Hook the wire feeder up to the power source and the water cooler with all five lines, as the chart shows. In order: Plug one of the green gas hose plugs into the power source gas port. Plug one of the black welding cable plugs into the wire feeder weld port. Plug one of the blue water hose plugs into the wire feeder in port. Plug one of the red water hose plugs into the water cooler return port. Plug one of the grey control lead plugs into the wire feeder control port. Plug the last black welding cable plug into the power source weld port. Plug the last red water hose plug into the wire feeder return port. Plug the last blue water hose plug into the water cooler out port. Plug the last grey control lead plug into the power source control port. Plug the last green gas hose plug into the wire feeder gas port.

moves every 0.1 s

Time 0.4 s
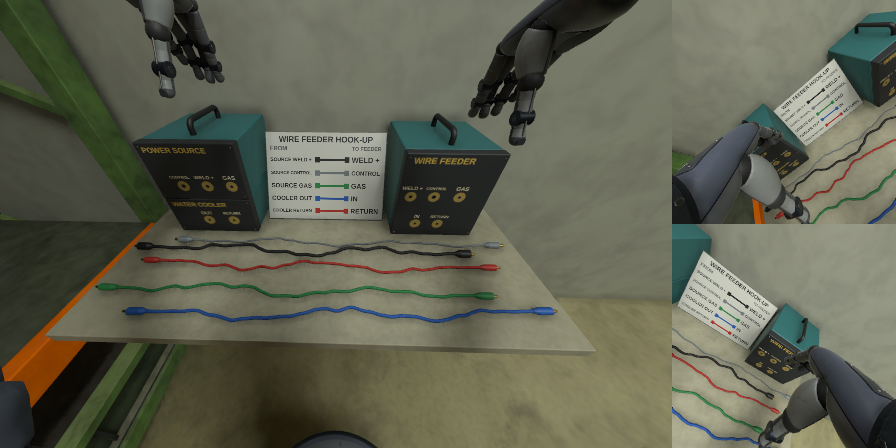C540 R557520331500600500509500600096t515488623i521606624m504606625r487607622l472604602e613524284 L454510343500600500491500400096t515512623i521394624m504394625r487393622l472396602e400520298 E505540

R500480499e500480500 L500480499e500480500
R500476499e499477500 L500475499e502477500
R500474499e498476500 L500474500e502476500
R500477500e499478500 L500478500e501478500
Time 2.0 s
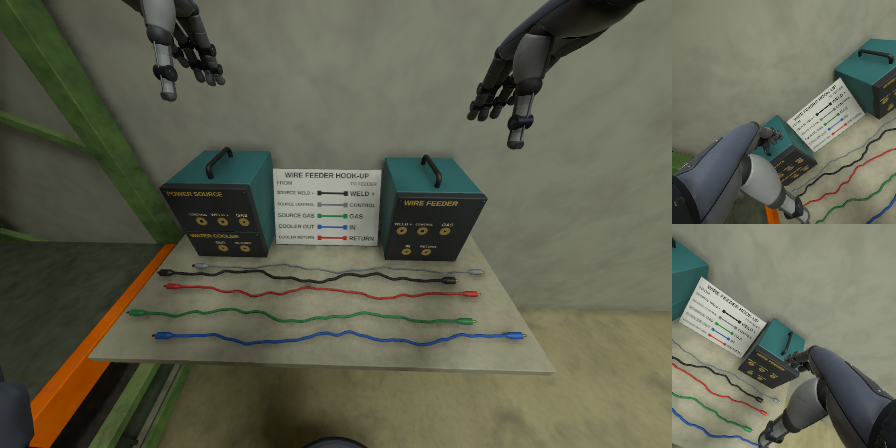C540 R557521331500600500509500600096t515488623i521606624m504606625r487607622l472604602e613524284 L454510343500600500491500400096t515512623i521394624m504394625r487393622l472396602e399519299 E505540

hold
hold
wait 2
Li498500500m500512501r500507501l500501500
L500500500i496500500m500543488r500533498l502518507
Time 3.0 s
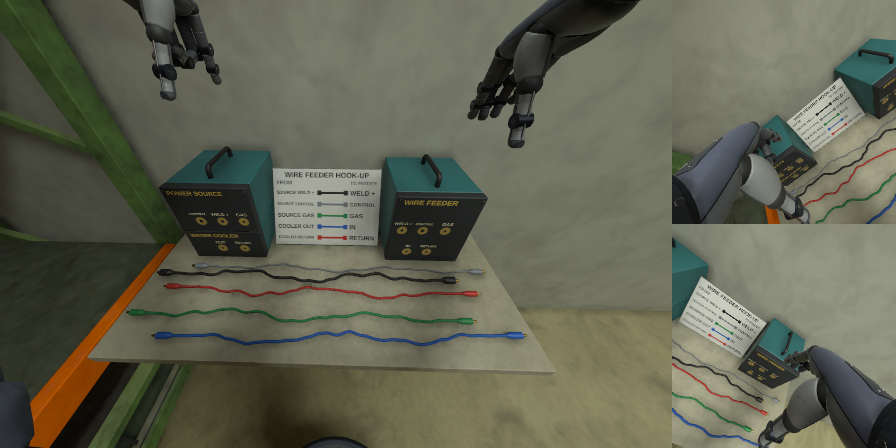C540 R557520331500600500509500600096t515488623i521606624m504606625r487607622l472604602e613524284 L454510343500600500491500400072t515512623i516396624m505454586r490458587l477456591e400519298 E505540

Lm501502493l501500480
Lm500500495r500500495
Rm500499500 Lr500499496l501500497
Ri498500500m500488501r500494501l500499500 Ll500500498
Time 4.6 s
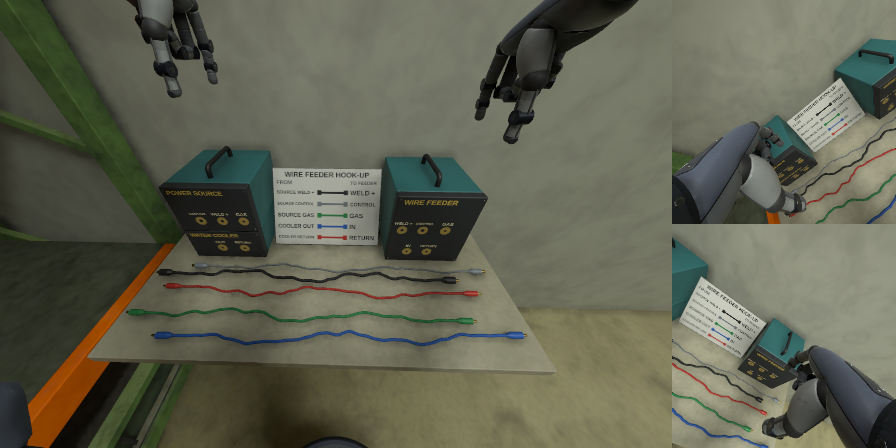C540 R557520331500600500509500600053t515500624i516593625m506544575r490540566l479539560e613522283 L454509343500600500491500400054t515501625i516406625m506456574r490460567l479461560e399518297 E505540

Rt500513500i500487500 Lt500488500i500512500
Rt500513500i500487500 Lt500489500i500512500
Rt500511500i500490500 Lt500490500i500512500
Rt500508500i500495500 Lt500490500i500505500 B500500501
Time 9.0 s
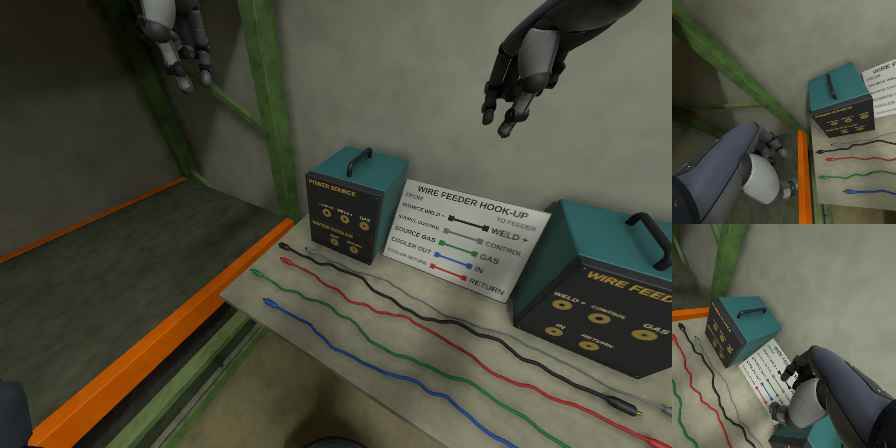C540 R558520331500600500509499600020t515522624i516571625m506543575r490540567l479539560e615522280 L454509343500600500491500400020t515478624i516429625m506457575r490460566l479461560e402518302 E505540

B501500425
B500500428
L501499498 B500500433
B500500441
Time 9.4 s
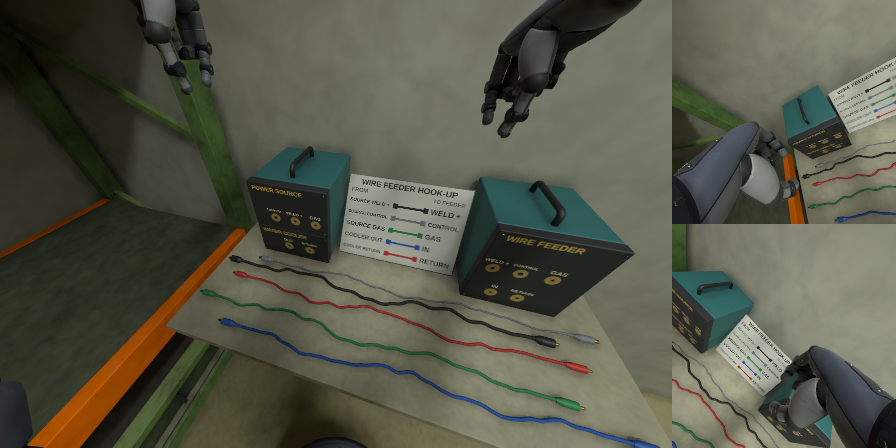C540 R558520331500600500509500600020t515522624i516571625m506543575r490540567l479539560e615522280 L454509343500600500491500400020t515478624i516429625m506457575r490460566l479461560e402518300 E505540

B500500449
R497500501 B500500458
L497501501 B500500468
L498500500 B500500479
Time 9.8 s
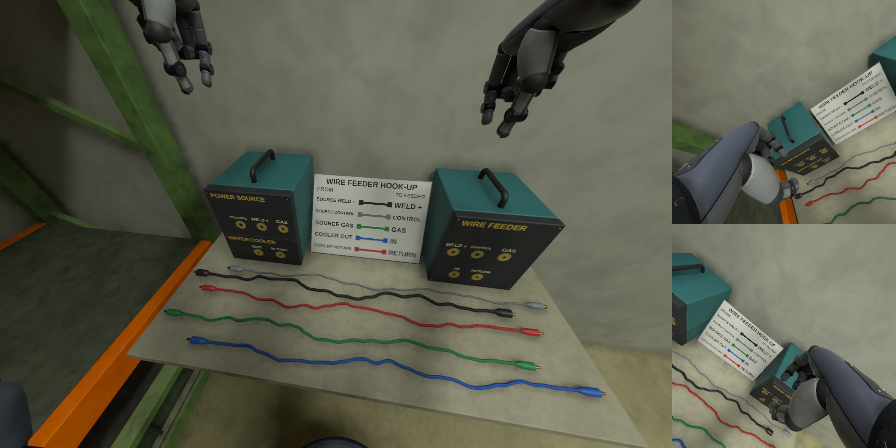C540 R557520331500600500509500600020t515522624i516571625m506543575r490540567l479539560e613522283 L454509343500600500491500400020t515478624i516429625m506457575r490460566l479461560e399518298 E505540

B500500490
R498499500 L498499498
hold
hold
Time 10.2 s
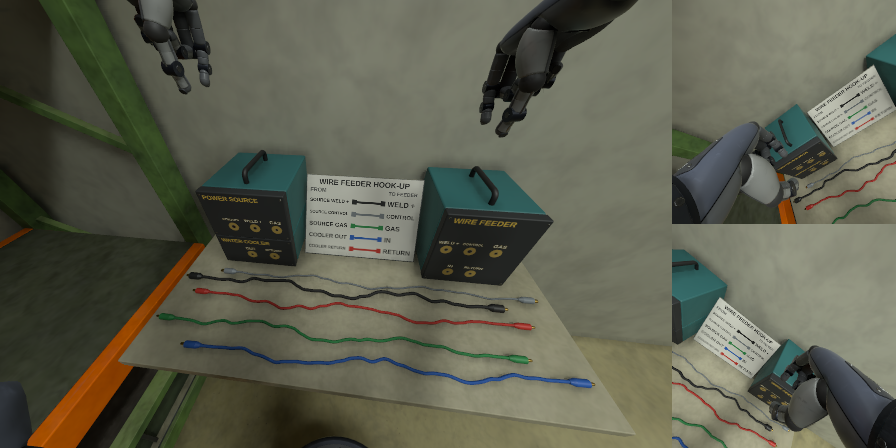C540 R557520331500600500509500600020t515522624i516571625m506543575r490540567l479539560e613522283 L454509343500600500491500400020t515478624i516429625m506457575r490460566l479461560e399518298 E505540

hold
hold
L501500500
hold
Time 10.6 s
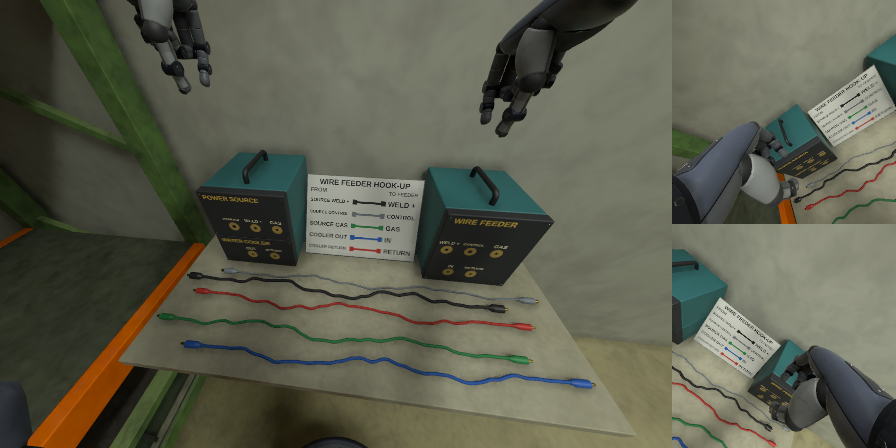C540 R557520331500600500509500600020t515522624i516571625m506543575r490540567l479539560e613522283 L454509343500600500491500400020t515478624i516429625m506457575r490460566l479461560e399518298 E505540

hold
E497501
E488504
E479507
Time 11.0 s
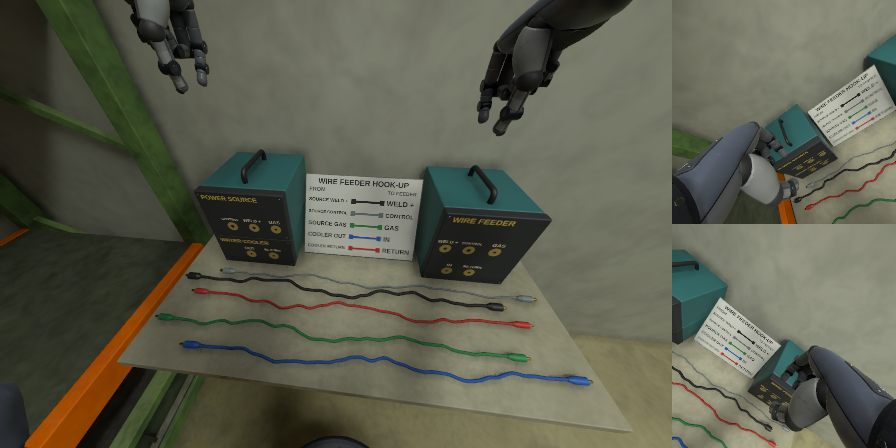C540 R556519332500600500507500600020t515522624i516571625m506543575r490540567l479539560e612522285 L452509342500600500492500400020t515478624i516429625m506457575r490460566l479461560e398518296 E504541

E480507
hold
hold
hold
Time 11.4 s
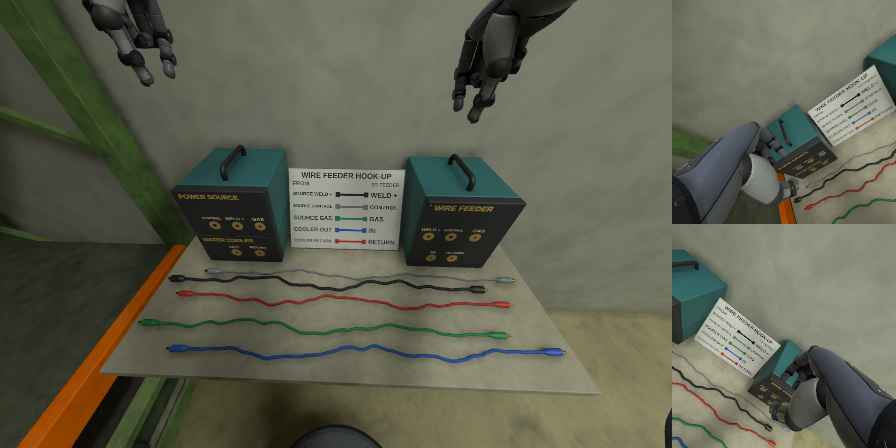C542 R549519335500600500500500600020t515522624i516571625m506543575r490540567l479539560e608521293 L444509339500600500499500400020t515478624i516429625m506457575r490460566l479461560e394518289 E500542

hold
hold
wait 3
L499503501
L498507503500501500500
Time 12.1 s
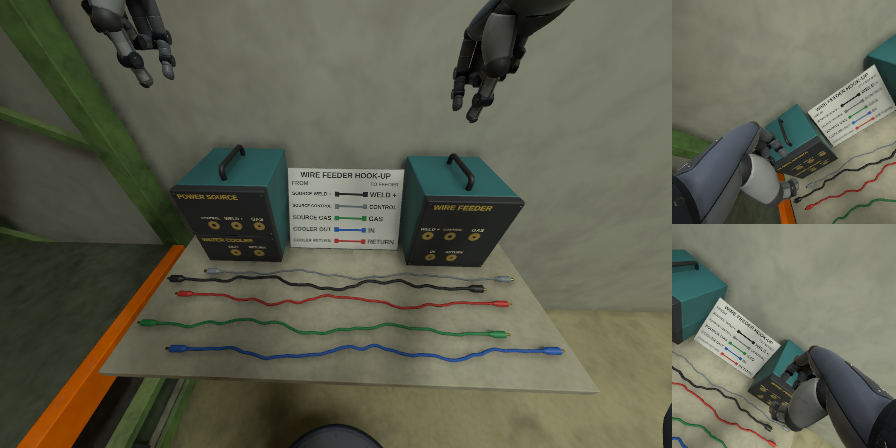C542 R548519336500600500500500600020t515522624i516571625m506543575r490540567l479539560e608521293 L444510339500600500499500400020t515478624i516429625m506457575r490460566l479461560e394518289 E500542

L497511505e497511504
L496515507500502499500e497515506
L495519509e494519504
L493523509500502500500e493522504
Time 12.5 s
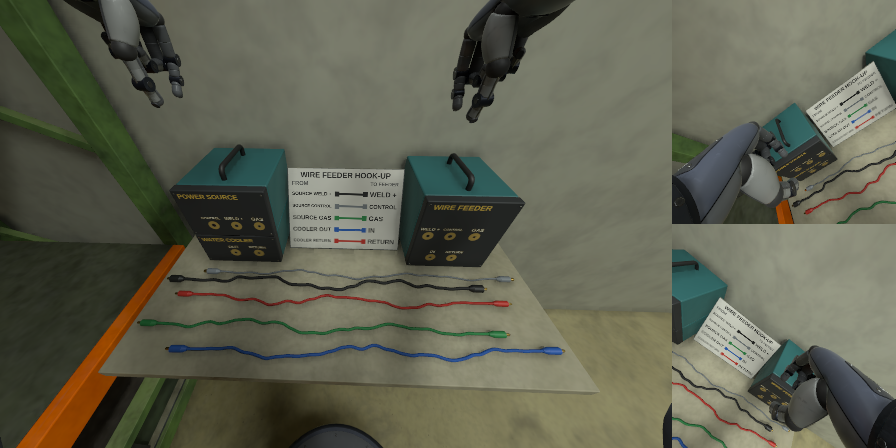C542 R548519336500600500500500600020t515522624i516571625m506543575r490540567l479539560e608521293 L442517342501600500496500400020t515478624i516429625m506457575r490460566l479461560e392524290 E500542

L491527509500502500500e492527504
L490530509500502499500e491529502
L489532509500502500500e491530500
L487534508501502500500e491534499
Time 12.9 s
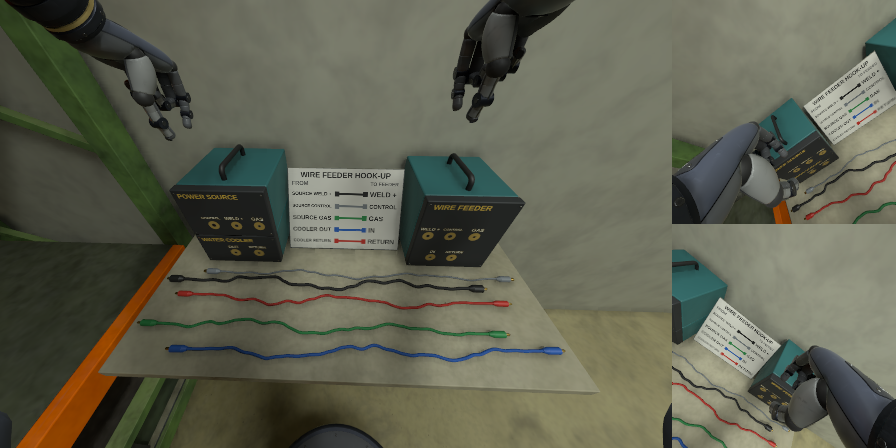C542 R548519336500600500500500600020t515522624i516571625m506543575r490540567l479539560e608521293 L438531346501600500493500400020t515478624i516429625m506457575r490460566l479461560e388537292 E500542

L486536506e489535495
L484537504501501501500e488534491
Re500500500 L482538502501500502500e489535489
L482538500502500503500e490535487
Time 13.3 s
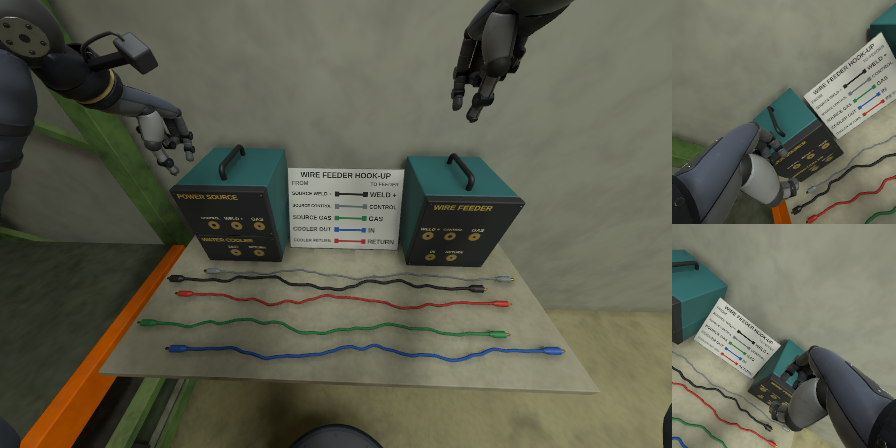C542 R548519336500600500500500600020t515522624i516571625m506543575r490540567l479539560e608521293 L430547348499600502492502400020t515478624i516429625m506457575r490460566l479461560e383553288 E500542

L481537498502499504500e489532483
L481535495502499504500e489529480
L481533493501499505500e490527479
L480531491501499506500e491524478
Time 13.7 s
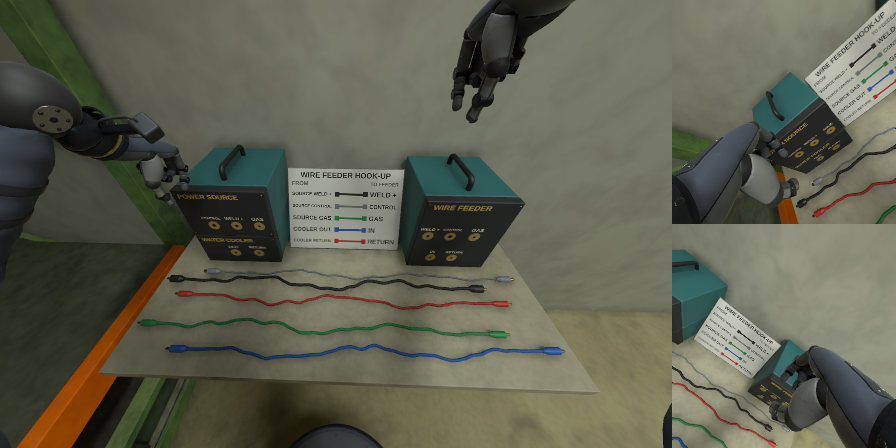C542 R548519336500600500500500600020t515522624i516571625m506543575r490540567l479539560e608522293 L421563346492600505494504400020t515478624i516429625m506457575r490460566l479461560e378566280 E500542

L481528490502499507500e491520477
L482525489502499507500e491517476
L484522488502500507500e493513477
L485519488501500508500e493510478
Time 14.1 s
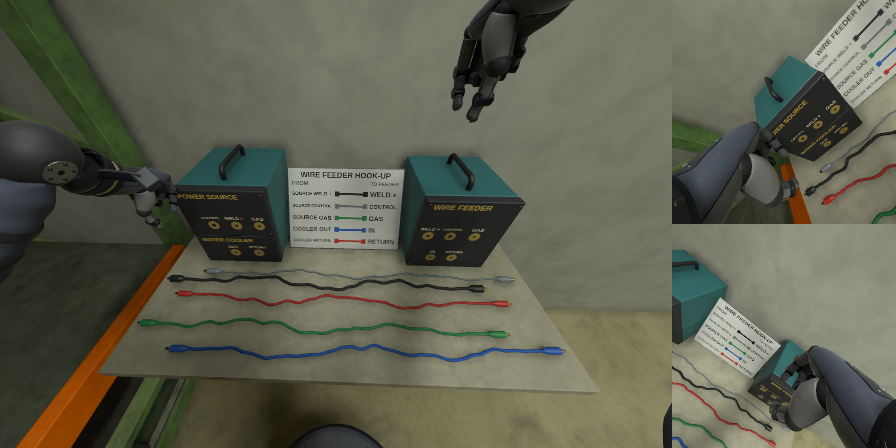C542 R548519336500600500500500600020t515522624i516571625m506543575r490540567l479539560e608521293 L413574341482598508493507400020t515478624i516429625m506457575r490460566l479461560e374574269 E500542

L487516488501500508500e494507480
L489513489501501507500e495505482
L490511490501501507500e496503484
L492509491500501507500e496502487
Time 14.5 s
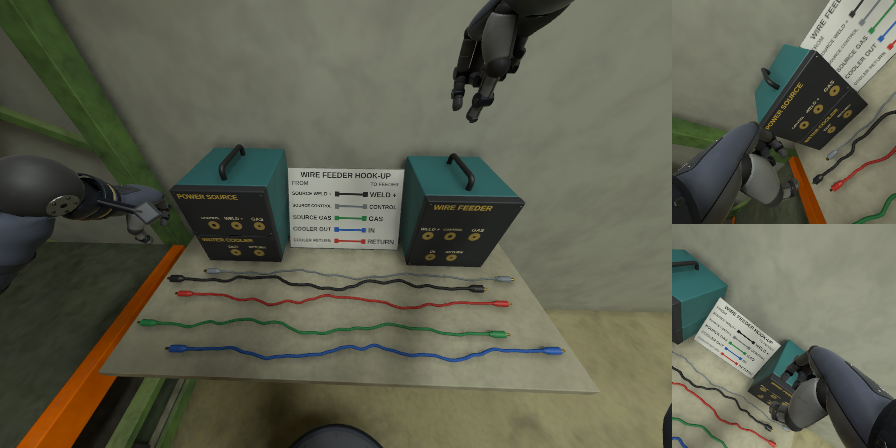C542 R548519336500600500500500600020t515522624i516571625m506543575r490540567l479539560e608521293 L408579337472596510492508401020t515478624i516429625m506457575r490460566l479461560e371576260 E500542

L494507492500501506500e497501489
L496505494501500504500e498501491
L497503496500500503500e498500494
L498501497e499500497
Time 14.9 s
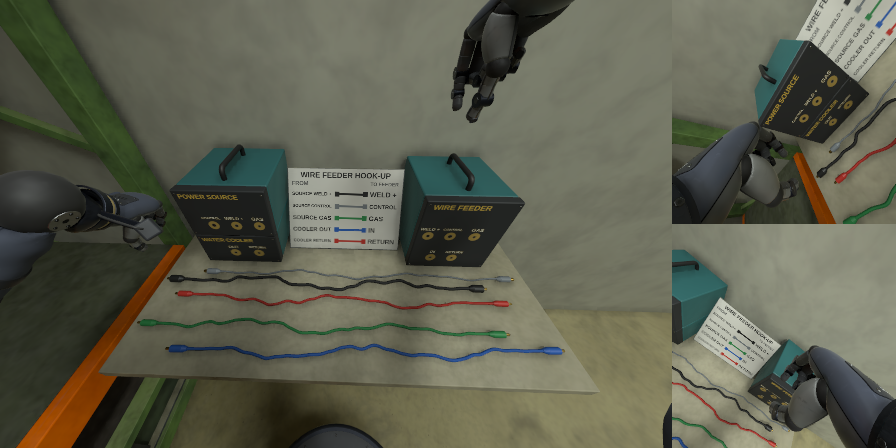C542 R548519336500600500500500600020t515522624i516571625m506543575r490540567l479539560e608521293 L405581334465593510491507401020t515478624i516429625m506457575r490460566l479461560e370577256 E500542

L499501499500500501500
hold
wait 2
L500500500
L500503502501501500500
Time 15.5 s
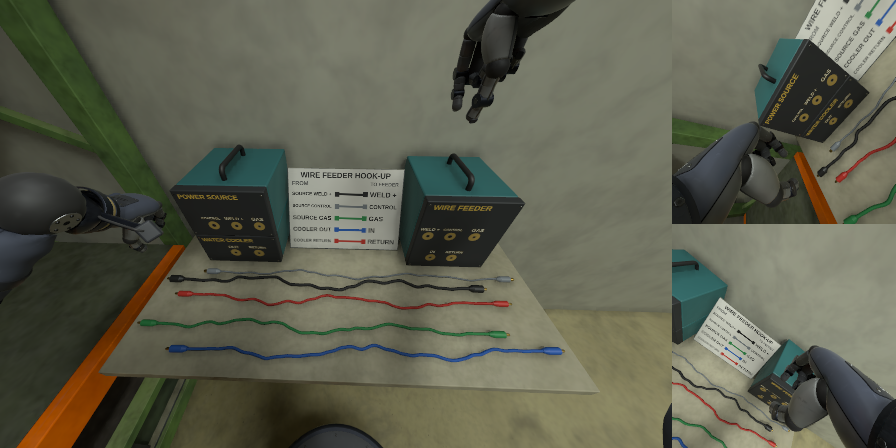C542 R548519336500600500500500600020t515522624i516571625m506543575r490540567l479539560e608521293 L405582334465593510491507401020t515478624i516429625m506457575r490460566l479461560e370577256 E500542

L499508506502502501500e503511498
L498514510502502501500e507519500
L496521513503502501500e510524498
L493526513504501502500e511529493
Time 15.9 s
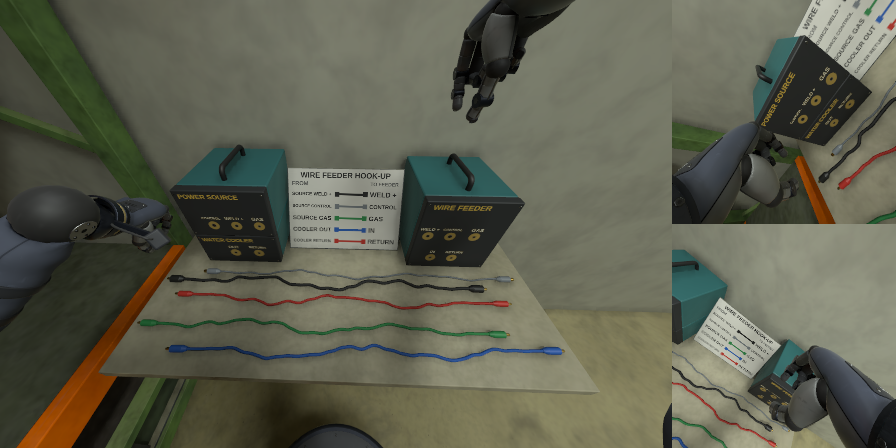C542 R548519336500600500500500600020t515522624i516571625m506543575r490540567l479539560e608521293 L404588339464592515487511401020t515478624i516429625m506457575r490460566l479461560e373584255 E500542

L490532511504500504500e514533489
L486537508504500506500e516535483
L481542503503499507500e519536477
L476546496501498508500e521536471
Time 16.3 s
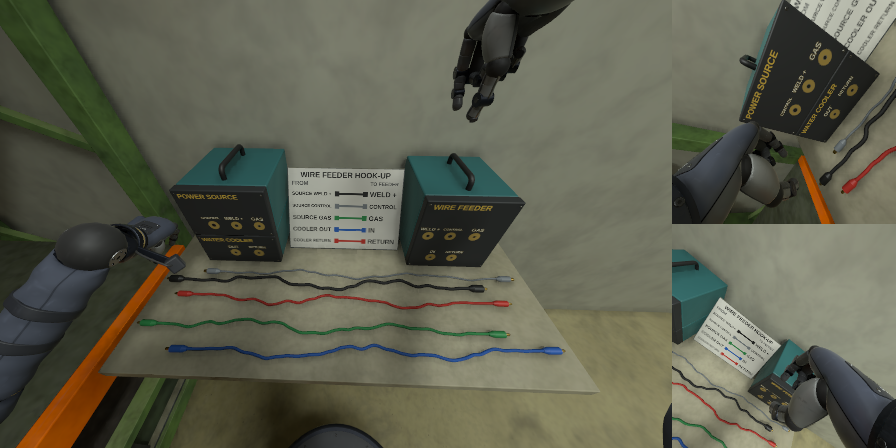C542 R548519336500600500500500600020t515522624i516571625m506543575r490540567l479539560e608521293 L399601342458589519487515402020t515478624i516429625m506457575r490460566l479461560e380599247 E500542

L473547489499497510500e522532467
L471547482498496512500e523527464
L471544476497496512500e522523463
L472540472495496512500e521518464
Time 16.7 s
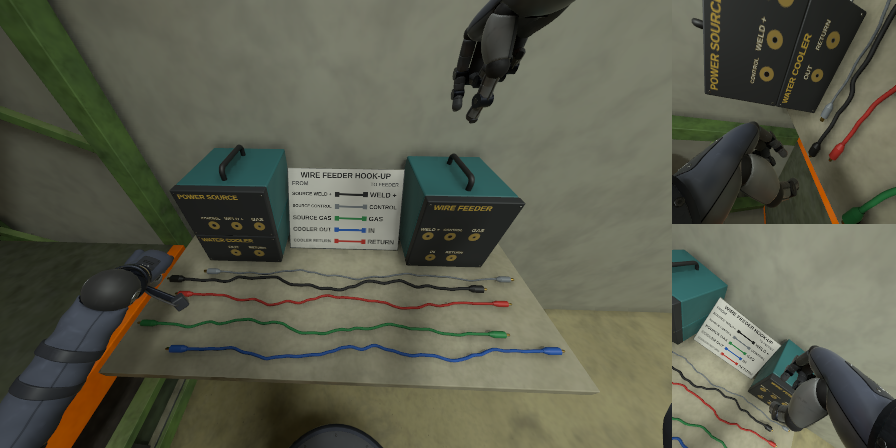C542 R548519336500600500500500600020t515522624i516571625m506543575r490540567l479539560e608522293 L386622336444582515489511401020t515478624i516429625m506457575r490460566l479461560e389612231 E500542

L475534472495496512500e519512468
L480527474495497510500e515508473
L486519479495498507500e511505480
L492511487497499504500e507503489
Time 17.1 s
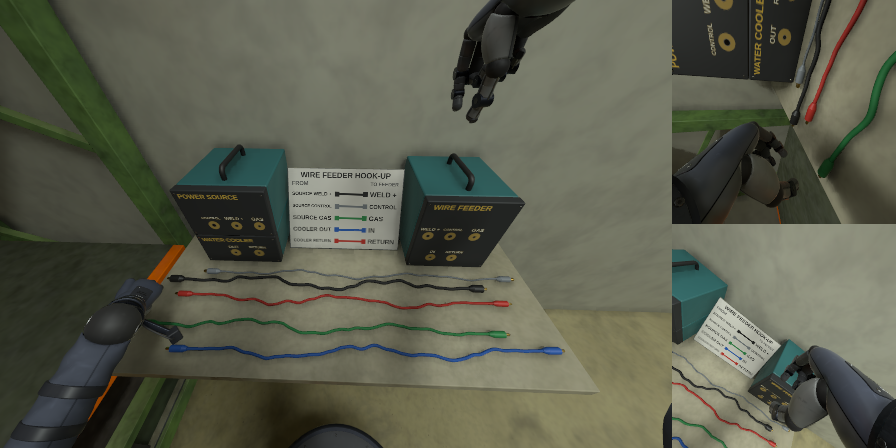C542 R548519336500600500500500600020t515522624i516571625m506543575r490540567l479539560e608521293 L374636323431572505493501400020t515478624i516429625m506457575r490460566l479461560e396616220 E500542

L496504495499500502500
hold
hold
L501500500
hold
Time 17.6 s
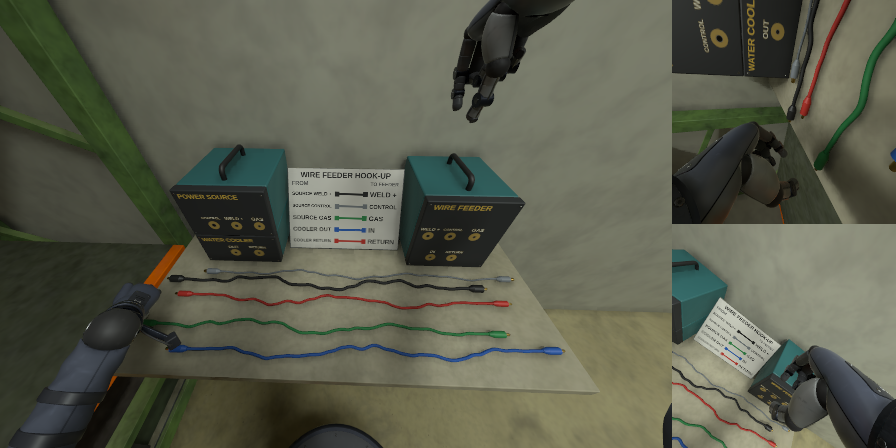C542 R548519336500600500500500600020t515522624i516571625m506543575r490540567l479539560e608521293 L373637322429571505493500400020t515478624i516429625m506457575r490460566l479461560e397616218 E500542

hold
hold
R499502501500500501500
R497504502499499502500
R495508504499499504500
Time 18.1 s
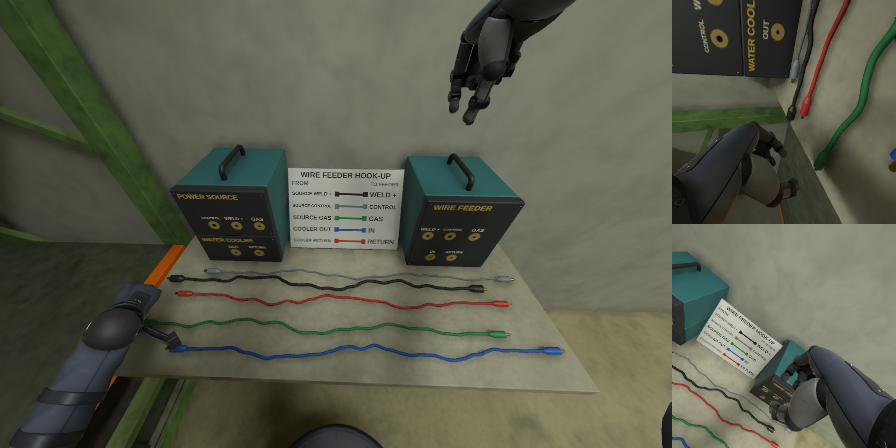C542 R547520336498600500499500600020t515522624i516571625m506543575r490540567l479539560e608522293 L373637322429571505493500400020t515478624i516429625m506457575r490460566l479461560e397616218 E500542

R493511506499499506500
R491515507498499508500
R488518508497498509500
R486521509496498511500
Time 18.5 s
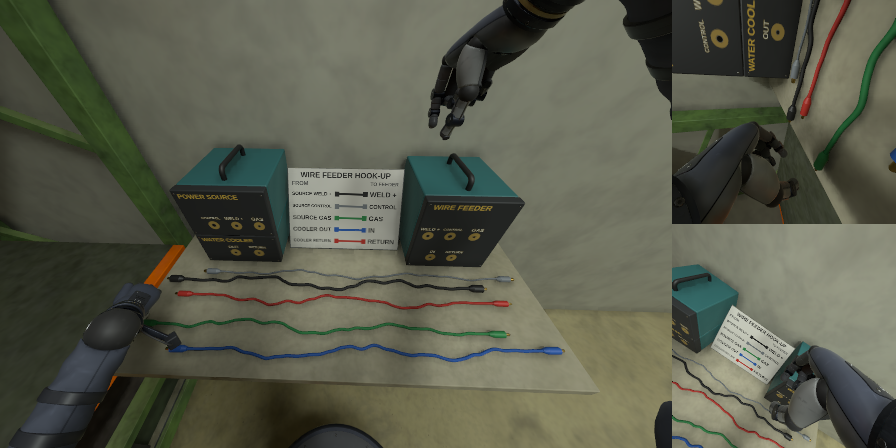C542 R542527339486599496497504600020t515522624i516571625m506543575r490540567l479539560e609528295 L373637322430571505493500400020t515478624i516429625m506457575r490460566l479461560e397616218 E500542

R485524508496499513500
R483526507495499515500
R481527507494499518500
R481529506493500519500
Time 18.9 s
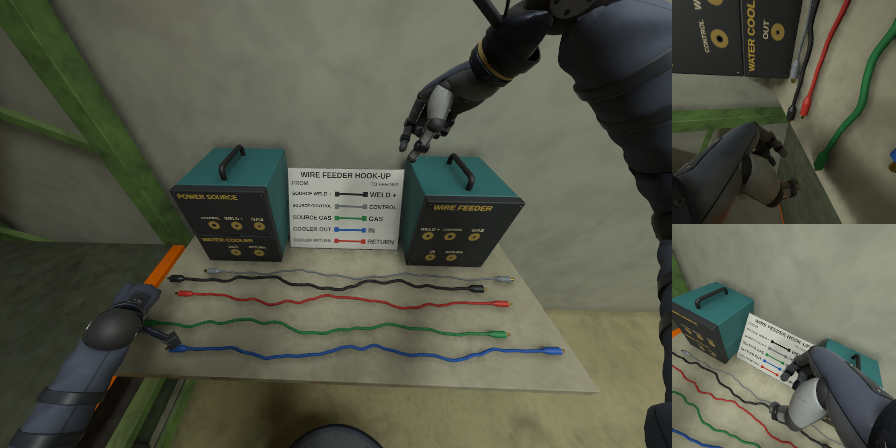C542 R533539342462592487493511599020t515522624i516571625m506543575r490540567l479539560e611539296 L373637322430571505493500400020t515478624i516429625m506457575r490460566l479461560e397616218 E500542

R480529504492501520500
R480528502491502522500
R480528500490502523500
R482527499488503524500
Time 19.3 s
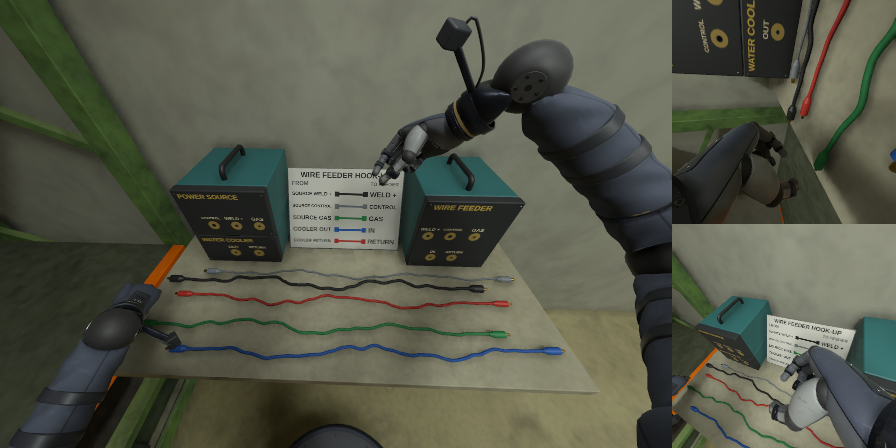C542 R524550343437575478491521597020t515522624i516571625m506543575r490540567l479539560e615554295 L374637322430571505493500400020t515478624i516429625m506457575r490460566l479461560e397616218 E500542

R483525498487505525500
R485523497485506526500
R489521496484507527500
R492520496484508527500
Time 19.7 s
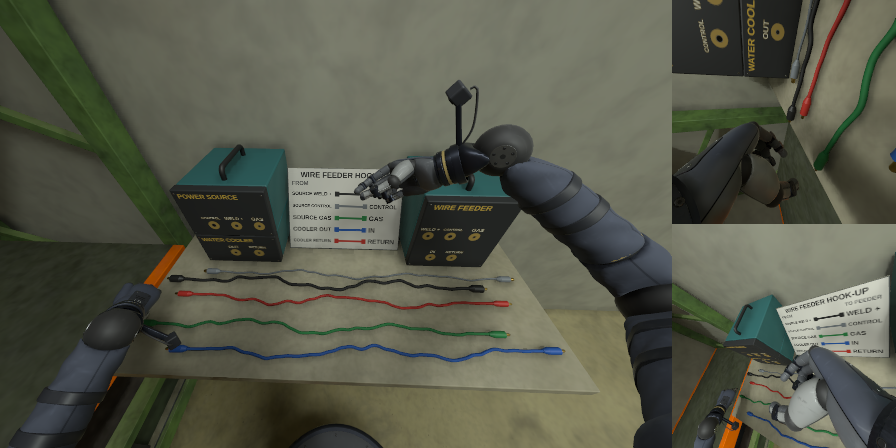C542 R516559341410533472487540591020t515522624i516571625m506543575r490540567l479539560e618570288 L374637322430571505493500400020t515478624i516429625m506457575r490460566l479461560e397616218 E500542

R495518496483509527500
R499516497481510526500
R504516497480511526500
R508516497481511526500
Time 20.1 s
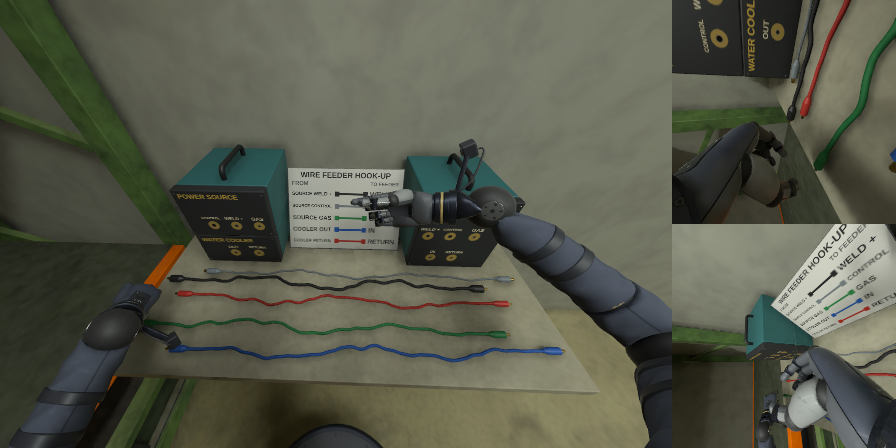C542 R516565340402487485480558579020t515522624i516571625m506543575r490540567l479539560e622583277 L373637322430571505493500400020t515478624i516429625m506457575r490460566l479461560e397616218 E500542

R511516498481512525500
R515516499480513525500
R518517499480513524500
R521518499481513523500
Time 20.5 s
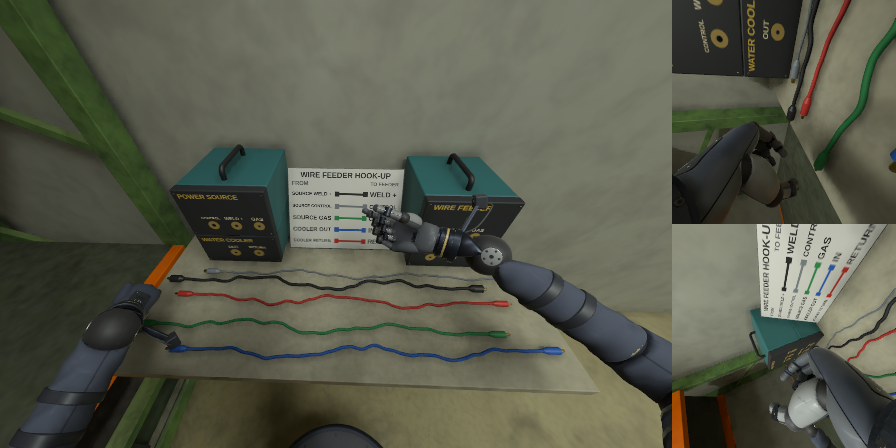C542 R524571341414451513470570564020t515522624i516571625m506543575r490540567l479539560e626591263 L373637322430571505493500400020t515478624i516429625m506457575r490460566l479461560e397616218 E500542

R523519498482514522500e505512468
R525520497482514521500
R525520496483514520500
R526521495484514518500
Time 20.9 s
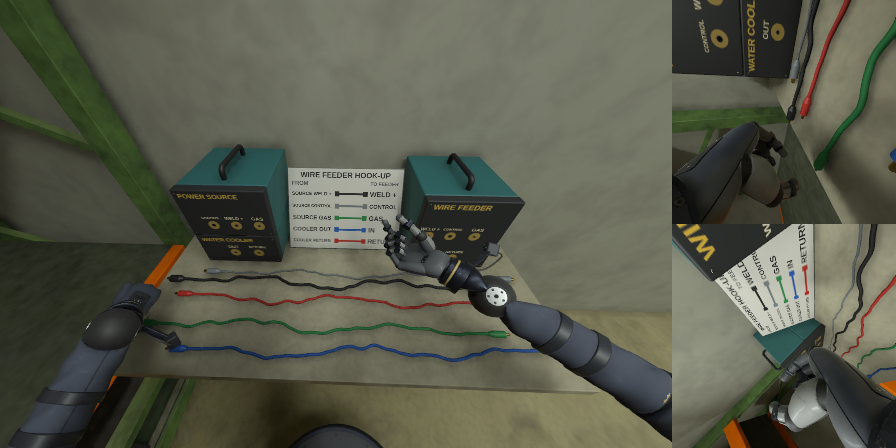C542 R536579341439435545459575552020t515522624i516571625m506543575r490540567l479539560e629593249 L373637322430571505493500400020t515478624i516429625m506457575r490460566l479461560e396616218 E500542

R526521494485513517500
R526521493486513516500
R525520491488513515500
R524519491489512513500e503497480
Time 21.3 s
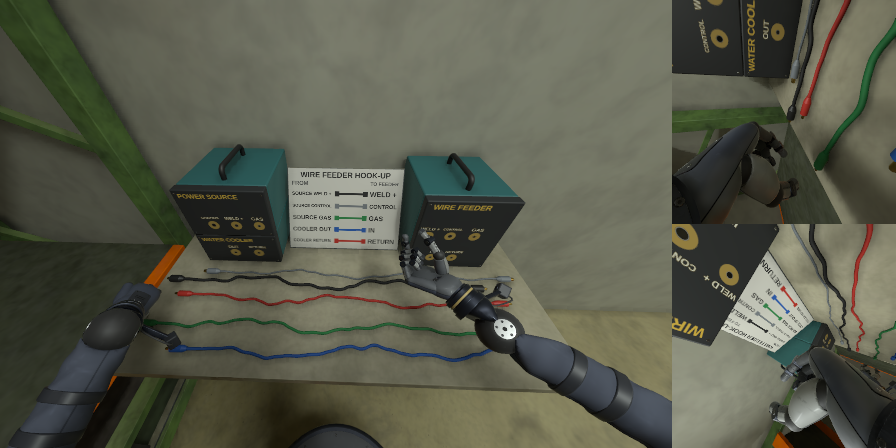C542 R548588338466435568451574546020t515522624i516571625m506543575r490540567l479539560e630593238 L373637322430571505493500400020t515478624i516429625m506457575r490460566l479461560e396616218 E500542

R522518491490511512500e504493484
R520517491491511510500e503494486
R518515491492510509500
R516513491493508508500
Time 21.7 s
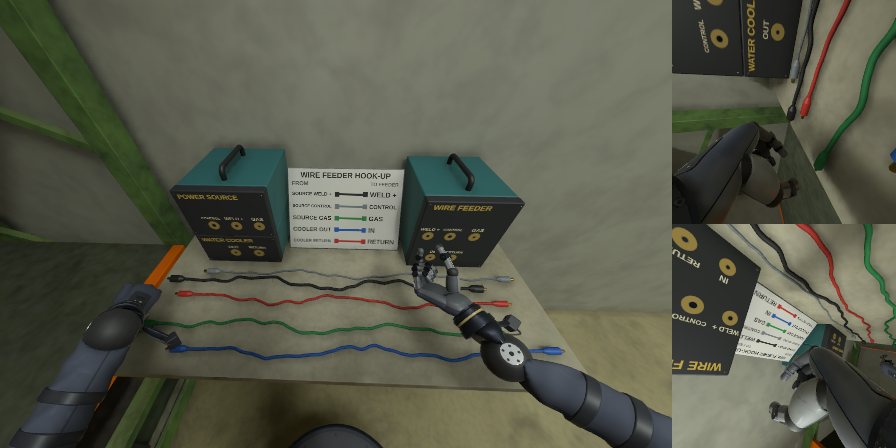C542 R557595335485441579447572544020t515522624i516571625m506543575r490540567l479539560e632591231 L373637322429571505493500400020t515478624i516429625m506457575r490460566l479461560e397616218 E500542

R513511492494507506500
R510509493495506505500
R508506495497504503500
R506504497498503502500
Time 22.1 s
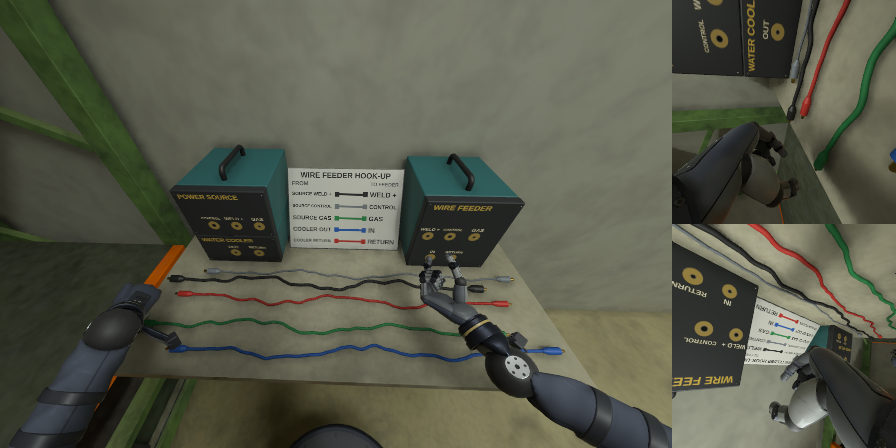C542 R562599332496446584445572543020t515522624i516571625m506543575r490540567l479539560e632589228 L373637322430571505493500400020t515478624i516429625m506457575r490460566l479461560e397616218 E500542

R503502499
hold
hold
hold
R503500502500502502500
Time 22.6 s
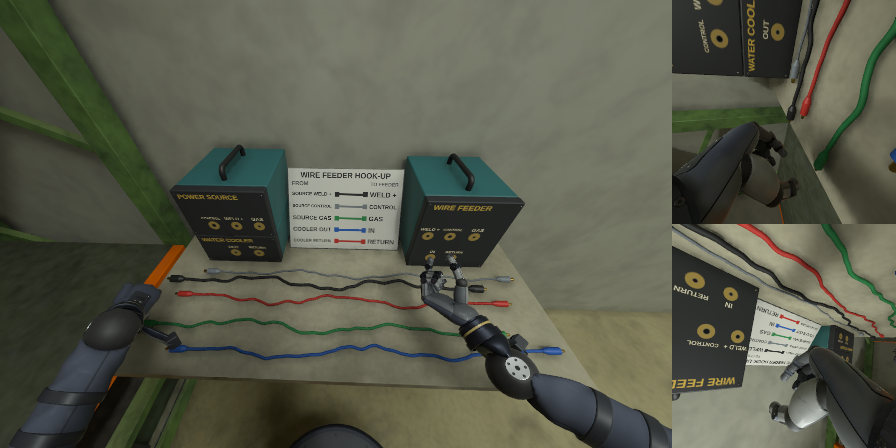C542 R563600332498447585445571543020t515522624i516571625m506543575r490540567l479539560e632589227 L373637322429571505493500400020t515478624i516429625m506457575r490460566l479461560e397616218 E500542

R514499510499507508500e496507502
R532498522499516517500e493514504
R550499531499525527500e486524507
R565504534498532538500e480533509
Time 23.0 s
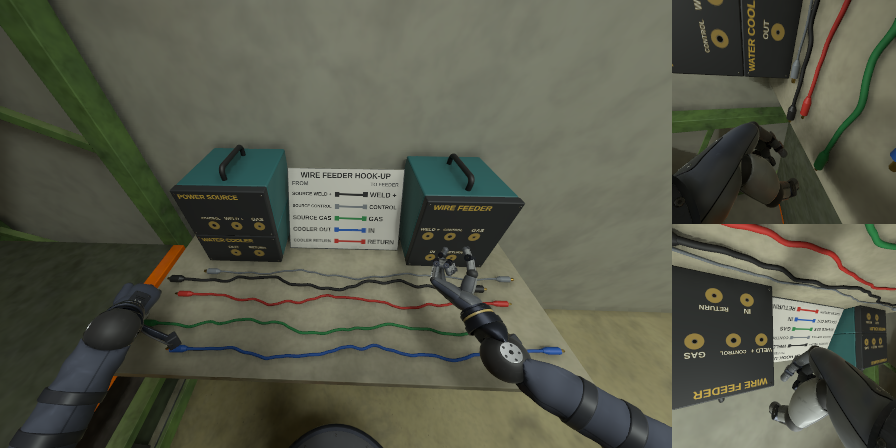C542 R578600340530451582440557556020t515522624i516571625m506543575r490540567l479539560e629596229 L373637322429571505493500400020t515478624i516429625m506457575r490460566l479461560e397616218 E500542

R573514531499537547500e474538514
R571526523500540552500e468539520
R560537513500541555500e464537524
R541546505499539556500e462534527
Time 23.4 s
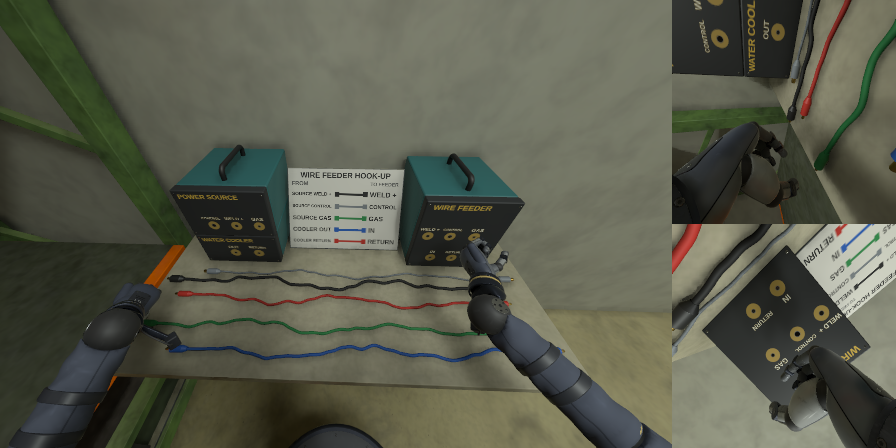C542 R611612349590502544456514589020t515522624i516571625m506543575r490540567l479539560e616612237 L373637322429571505493500400020t515478624i516429625m506457575r490460566l479461560e397616218 E500542

R519548501499535552500e463528528
R501544499498529545500e467521527
R491534499498522535500e473514522
R489522499498515523500e481509516
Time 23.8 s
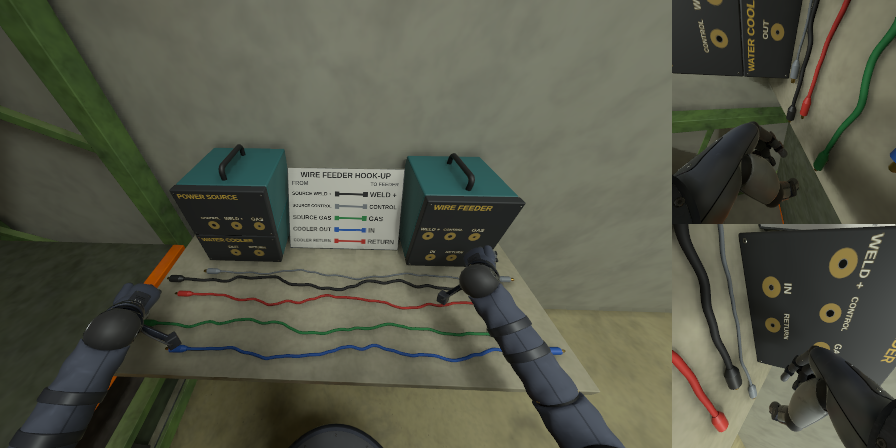C542 R614633347578563504496499600020t515522624i516571625m506543575r490540567l479539560e602621248 L374637322430571505493500400020t515478624i516429625m506457575r490460566l479461560e397616218 E500542

R493510499498508512500
hold
R500500500
hold
hold
